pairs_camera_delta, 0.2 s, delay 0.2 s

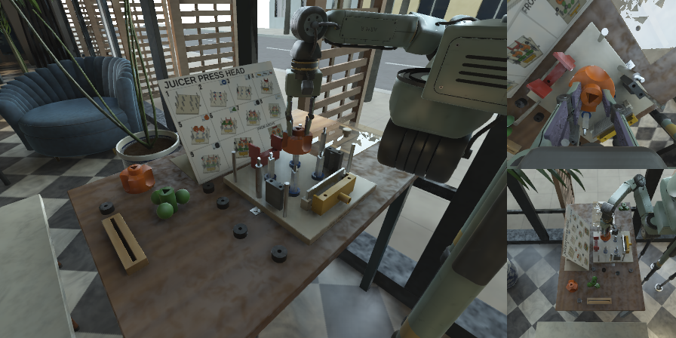R 124 -115 683, 1 84 54, 100 1 -4, 34. Base. Camera 422, -1 -84 -54

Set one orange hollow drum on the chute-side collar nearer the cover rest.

position x=+0 y=+3 z=+2 grip=-9
